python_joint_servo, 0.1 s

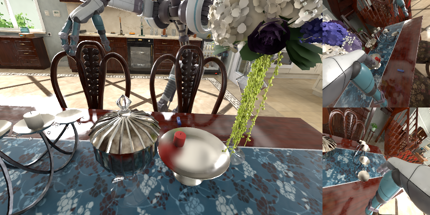R joints 124 15 -94 92 -118 80 -100, 787 142 337, 0 0 -100, 100 0 0, 119, tips 21 -14 152, 30 130 154, 6 130 155. L joints -38 60 85 138 83 -77 19, 392 519 346, 0 0 -100, -100 0 0, 119, tips 21 14 152, 30 -130 154, 6 -130 154. Torso joints 464. Camera 1070 756 441, -66 -57 -49, -67 74 4
right.servo_j([2.160, 0.259, -1.641, 1.597, -2.056, 1.400, -1.744])
right.gripper.move(0.119)
right.move_thumb(0.021, -0.014, 0.152)
right.move_index(0.030, 0.130, 0.154)
right.move_middle(0.006, 0.130, 0.155)
left.servo_j([-0.671, 1.044, 1.482, 2.411, 1.448, -1.343, 0.323])
left.gripper.move(0.119)
left.move_thumb(0.021, 0.014, 0.152)
left.move_index(0.030, -0.130, 0.154)
left.move_middle(0.006, -0.130, 0.154)
torso.move(0.464)

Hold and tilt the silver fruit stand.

right.servo_j([2.157, 0.253, -1.641, 1.596, -2.057, 1.391, -1.753])
right.move_thumb(0.021, -0.012, 0.152)
right.move_index(0.030, 0.128, 0.154)
right.move_middle(0.006, 0.129, 0.155)
left.servo_j([-0.673, 1.049, 1.466, 2.414, 1.434, -1.331, 0.333])
left.move_thumb(0.021, 0.012, 0.152)
left.move_index(0.030, -0.128, 0.154)
left.move_middle(0.006, -0.129, 0.154)
